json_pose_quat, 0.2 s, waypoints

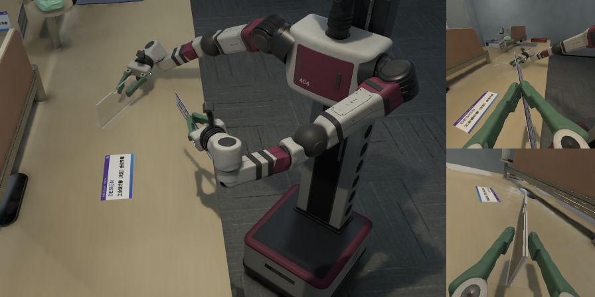R 319 -645 64, 94 20 -27, 20 -98 0, 24. L 462 -186 239, -42 -88 -20, -90 37 23, 0. Camera 1232 529 1043, -59 -47 -65, -62 78 0
{"right": {"position": [0.319, -0.645, 0.064], "rotation": [0.063, -0.792, -0.081, -0.601], "gripper": 0.024}, "left": {"position": [0.462, -0.186, 0.239], "rotation": [0.569, 0.489, -0.603, 0.273], "gripper": 0.000}}

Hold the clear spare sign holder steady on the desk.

{"right": {"position": [0.319, -0.645, 0.055], "rotation": [0.063, -0.794, -0.082, -0.599]}, "left": {"rotation": [0.569, 0.488, -0.603, 0.273]}}
